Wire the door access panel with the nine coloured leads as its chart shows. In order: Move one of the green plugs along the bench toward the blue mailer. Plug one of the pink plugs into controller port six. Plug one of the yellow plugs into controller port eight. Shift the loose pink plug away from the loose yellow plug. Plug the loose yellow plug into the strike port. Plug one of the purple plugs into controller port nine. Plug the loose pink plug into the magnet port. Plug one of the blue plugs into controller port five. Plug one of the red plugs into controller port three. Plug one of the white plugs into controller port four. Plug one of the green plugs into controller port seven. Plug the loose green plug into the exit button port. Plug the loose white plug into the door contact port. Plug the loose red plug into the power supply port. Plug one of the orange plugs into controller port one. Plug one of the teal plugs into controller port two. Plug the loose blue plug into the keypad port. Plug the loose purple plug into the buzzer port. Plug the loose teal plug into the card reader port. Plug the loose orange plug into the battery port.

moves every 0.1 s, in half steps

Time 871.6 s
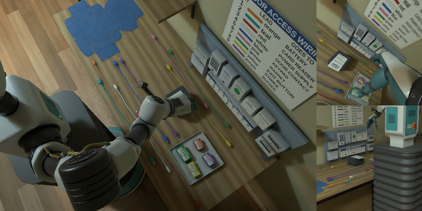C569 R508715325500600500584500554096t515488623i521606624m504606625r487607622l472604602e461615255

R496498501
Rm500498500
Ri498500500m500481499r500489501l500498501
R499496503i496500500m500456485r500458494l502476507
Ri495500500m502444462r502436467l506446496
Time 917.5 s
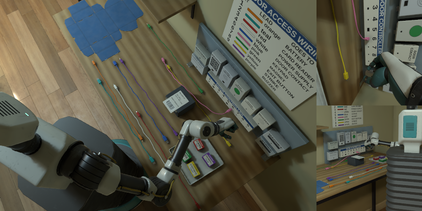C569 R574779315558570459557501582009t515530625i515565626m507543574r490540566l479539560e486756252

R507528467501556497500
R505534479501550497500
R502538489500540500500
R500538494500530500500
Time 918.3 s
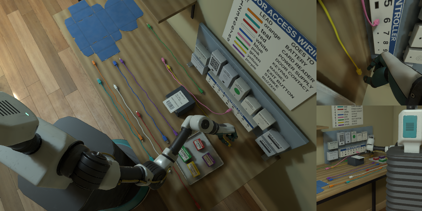C569 R575791310539570441584500555009t515530625i515565626m507543574r490540566l479539560e481761268

hold
hold
R497496499
R497498499
R497504499
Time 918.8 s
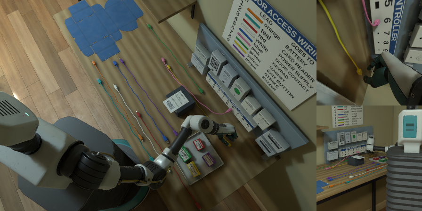C569 R575792310539570441584500555009t515530625i515565626m507543574r490540566l479539560e481761268

R496512501500502500500
R494520502
R494522502502502499500
R496520500500502500500
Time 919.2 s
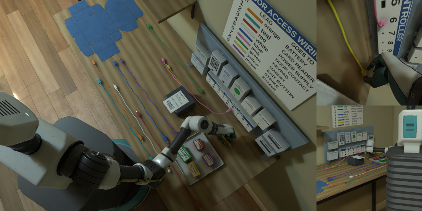C569 R574796310538571440584500554009t515530625i515565626m507543574r490540566l479539560e479762269

R497516499
R498510501
R498506501
hold
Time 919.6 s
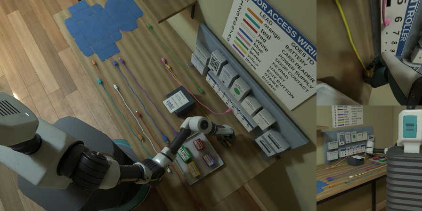C569 R574799310538570440585500553009t515530625i515565626m507543574r490540566l479539560e479762270

hold
Rt500506500i500495500
hold
Rt500506500i500494500
Rt500506500i501493500
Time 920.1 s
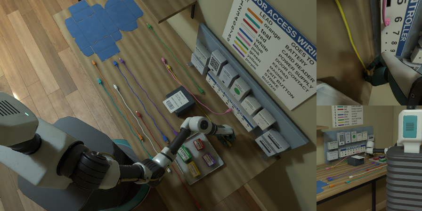C569 R574799310538570440585500553003t515535625i515562626m507543574r490540566l479539560e479762270

Rt500505500i501493500
Rt501504498i501494498r500500499
Rt501511496i502488495m500500497r500500497l500500498
Rt502517493i503482492l501500497
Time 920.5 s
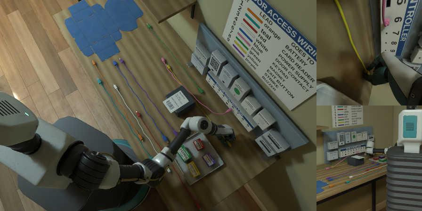C569 R574799310538570440585500553001t515536625i515560626m507543574r490540565l479539559e479762270

Rt502518493m500500497r500500497
Ri503482493m500500497r500500497l501501497
Rt502517494m500500497r500500497
Rm500500497r500500497l500500498
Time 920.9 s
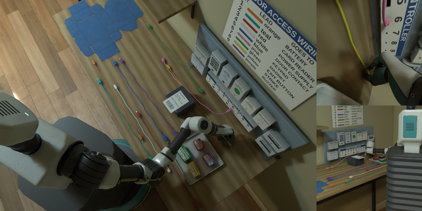C569 R574799310538570440585500553000t515537624i516559626m507544570r490540562l479540556e479762270

Rm500500497r500500497l500500498
hold
R497490499500498500500t503524490i505474489m500500497r500501497l500501498
R497472499502494499500t503527488i505472487m500500497l500501498
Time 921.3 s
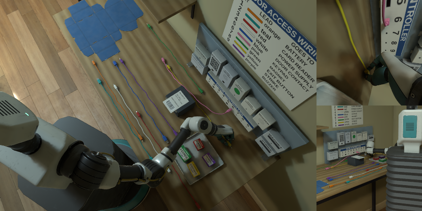C569 R574798310538570440584500554000t515537624i516559626m507544566r491541558l479541553e479762270

R496456501502486499500t503524490i505475489
R495450504500474500500t502516494i503483493m500500497r499501498l500501498
R492456507501460502500t502512496i502486495m500501498
R494460507501450502500t502513496r499501499
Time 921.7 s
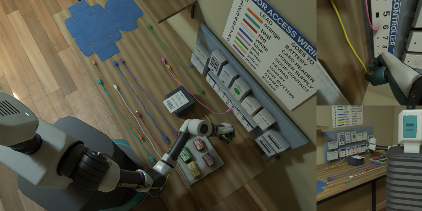C569 R574790311550571450571500570000t515536624i516559626m507544563r490542556l478542551e481761261

R495466508500444500500t502515495i503485495r500502499
R495470510500442500500t502518493i503482493
R494474513499442503500t502521492i503480492r500501500
R495474515497442503500t503523491i503477490
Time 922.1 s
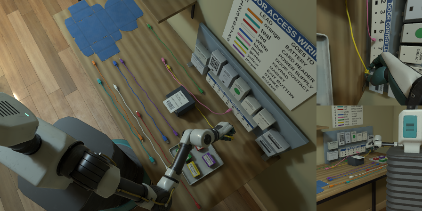C569 R574784314565571473538501593000t515537624i516559626m507545563r490543556l478542551e486753243

R496476517497442503500t503525489i504474488
R496478519495442504500t504527488i505471486
R495480521495444504500
R498482522496444506500t506526488
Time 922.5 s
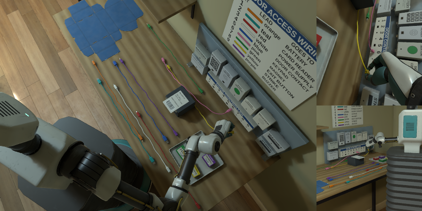C569 R573781319569572497498505600000t514538624i516559626m507545563r490543556l478542551e495739232

R500484523498448505500
R506484521501452504500
R509484518503458503500
R511486513503462501500
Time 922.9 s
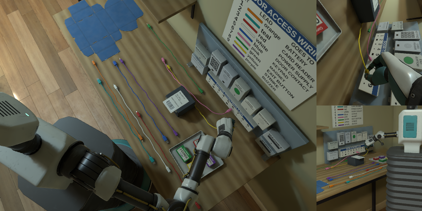C569 R575778324565574519467504594000t515537624i516559626m507545563r490543556l478542551e502729232

R511488513504466499500
R513492510504470499500t504524490i505475489
R514496508506478498500t502515494i503483493
R514500508506484500500t501512496i502486495
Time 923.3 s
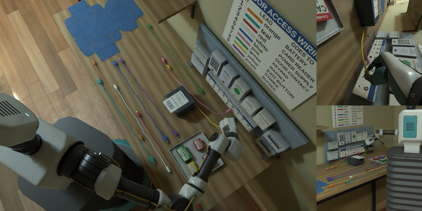C569 R578778326561572533450502587000t516537624i516559626m507545563r490543556l478542551e504727236

R509500507506490500500
R507500506504492500500
R501500504
hold
